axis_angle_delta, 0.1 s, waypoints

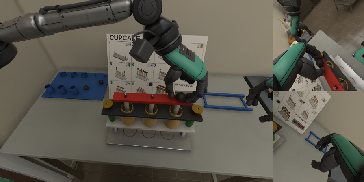R 386 -273 1007, -1 0 -100, 99 13 -1, 38, tips 15 20 124, 24 73 125, 7 73 125, -10 40 66, -21 39 60. L 364 -52 1049, 0 0 -100, 10 99 0, 29, tips 15 -25 124, 24 -70 125, 6 -69 125, -10 -42 56, -22 -41 51. Base. Head 11 43. Camera 124 15 1320, 65 14 -75, 19 -98 -2

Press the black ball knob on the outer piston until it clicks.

right position: 0.0 0.0 0.1; gripper: 3.8; thumb: 0.0 0.0 0.0; index: 0.0 0.0 0.0; middle: 0.0 0.0 0.0; ring: 0.0 0.1 -0.1; little: 0.0 0.0 0.0
left position: 0.0 0.0 0.0; rotation: -0.81 -0.09 0.58 0.2; gripper: 3.6; thumb: 0.0 0.4 0.0; index: 0.0 -0.3 0.0; middle: 0.0 -0.3 0.0; ring: 0.0 0.1 0.5; little: 0.1 0.1 0.4
base: 0.0 0.0 0.0
